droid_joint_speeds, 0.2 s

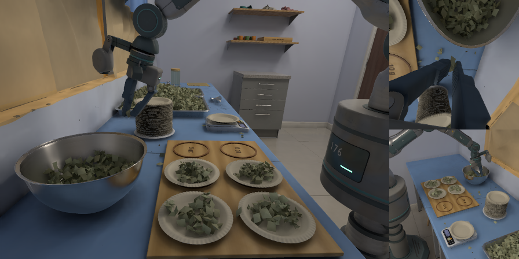R joints 6 52 75 -2 35 95, 773 -89 174, 30 -5 -95, 94 -16 31, 9. Torso joints 221. Base. Camera 617 531 342, -6 -94 -33, -100 5 3

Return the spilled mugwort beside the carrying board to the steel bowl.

[-0.22, 0.07, -0.15, -0.01, 0.07, -0.02, 0.89, 0.000, 0.000, 0.000, 0.00]
